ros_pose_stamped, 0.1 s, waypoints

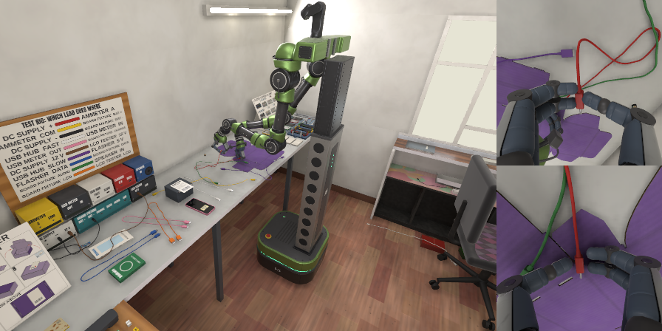R 465 61 801, 2 -4 -100, 85 -53 3, 19, tips 0 -18 127, 12 18 130, -12 18 130. L 518 220 902, 0 0 -100, 97 24 0, 5, tips 0 12 127, 12 -10 130, -12 -10 130. Base. Camera -524 1483 1757, 47 -73 -50, -83 -55 2
right_pose: {position: {x: 0.4649, y: 0.0612, z: 0.8014}, orientation: {x: 0.874, y: 0.485, z: -0.003, w: 0.020}}
right_gripper: {position: 0.0188}
right_thumb: {thumb_x: 0.0000, thumb_y: -0.0178, thumb_z: 0.1266}
right_index: {index_x: 0.0115, index_y: 0.0180, index_z: 0.1298}
right_middle: {middle_x: -0.0115, middle_y: 0.0182, middle_z: 0.1303}
left_pose: {position: {x: 0.5180, y: 0.2200, z: 0.9022}, orientation: {x: 0.616, y: 0.788, z: -0.002, w: 0.001}}
left_gripper: {position: 0.0052}
left_thumb: {thumb_x: 0.0000, thumb_y: 0.0123, thumb_z: 0.1267}
left_index: {index_x: 0.0115, index_y: -0.0104, index_z: 0.1296}
left_middle: {middle_x: -0.0115, middle_y: -0.0096, middle_z: 0.1295}
base: {forward: 0.0000, left: 0.0000, turn_left: 0.000}

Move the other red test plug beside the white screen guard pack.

right_pose: {position: {x: 0.4657, y: 0.0596, z: 0.7953}, orientation: {x: 0.875, y: 0.484, z: -0.002, w: 0.025}}
right_gripper: {position: 0.0131}
right_thumb: {thumb_x: 0.0000, thumb_y: -0.0168, thumb_z: 0.1301}
right_index: {index_x: 0.0115, index_y: 0.0140, index_z: 0.1308}
right_middle: {middle_x: -0.0115, middle_y: 0.0132, middle_z: 0.1308}
left_pose: {position: {x: 0.5187, y: 0.2204, z: 0.9021}, orientation: {x: 0.616, y: 0.788, z: -0.002, w: 0.001}}
left_gripper: {position: 0.0000}
left_thumb: {thumb_x: 0.0000, thumb_y: 0.0076, thumb_z: 0.1246}
left_index: {index_x: 0.0115, index_y: -0.0074, index_z: 0.1276}
left_middle: {middle_x: -0.0115, middle_y: -0.0049, middle_z: 0.1270}
base: {forward: 0.0002, left: -0.0005, turn_left: 0.000}
